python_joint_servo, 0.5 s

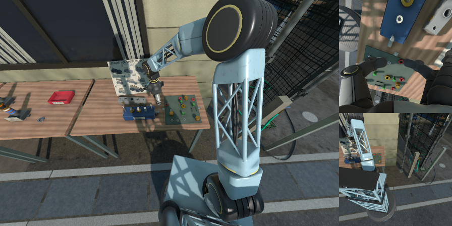R joints -24 33 25 101 -17 50 20, 549 452 979, 0 1 -100, 80 60 0, 40, tips 0 -33 158, 30 124 157, 0 30 161, -30 122 159. Torso joints 486. Base. Camera 10 220 1627, 56 13 -82, 23 -97 0
arm.servo_j([-0.421, 0.579, 0.431, 1.760, -0.295, 0.866, 0.344])
arm.gripper.move(0.040)
arm.move_thumb(0.000, -0.033, 0.158)
arm.move_index(0.030, 0.124, 0.157)
arm.move_middle(0.000, 0.030, 0.161)
arm.move_ring(-0.030, 0.122, 0.159)
torso.move(0.486)
base.move(0.000, 0.000, 0.000)

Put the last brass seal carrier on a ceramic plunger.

arm.servo_j([-0.196, 0.596, 0.481, 1.840, -0.368, 0.798, -0.112])
arm.move_index(0.030, 0.124, 0.158)
arm.move_ring(-0.030, 0.126, 0.155)
